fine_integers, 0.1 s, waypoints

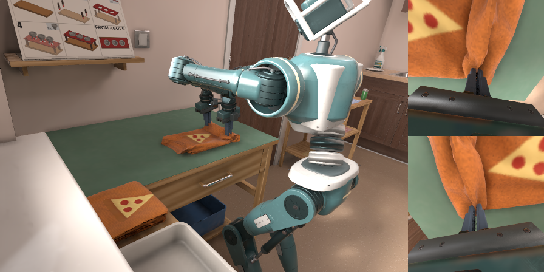R 523 40 45, 0 -15 -99, -1 99 -15, 5. L 376 35 43, 1 -15 -99, 0 -99 15, 3. Base. Camera -426 892 516, 69 -61 -39, -64 -77 7
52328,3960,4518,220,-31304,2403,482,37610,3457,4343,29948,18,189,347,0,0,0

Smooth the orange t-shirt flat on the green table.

52338,3793,3919,229,-31282,2149,0,37610,3373,3820,30056,17,162,0,-1,-85,0
